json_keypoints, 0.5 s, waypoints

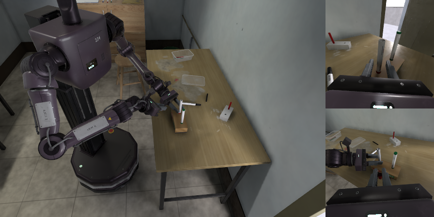R 451 83 886, 40 74 -54, 88 -47 0, 12. L 510 197 796, 90 -33 -30, -34 -94 0, 36. Base. Camera 748 -595 1614, -29 65 -71, 90 43 3
{"right": {"points": [402.7, -6.0, 951.3, 436.5, 90.3, 886.2, 464.8, 75.1, 886.2]}, "left": {"points": [402.7, 235.6, 832.0, 500.9, 170.4, 796.2, 519.9, 222.7, 796.2]}, "base": [0.0, 0.0, 0.000]}

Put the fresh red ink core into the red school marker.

{"right": {"points": [402.2, -5.8, 951.5, 441.4, 87.5, 886.4, 459.0, 78.0, 886.5]}, "left": {"points": [375.7, 281.3, 865.2, 476.1, 223.4, 823.4, 491.6, 276.9, 823.5]}, "base": [-0.1, 0.0, 0.000]}
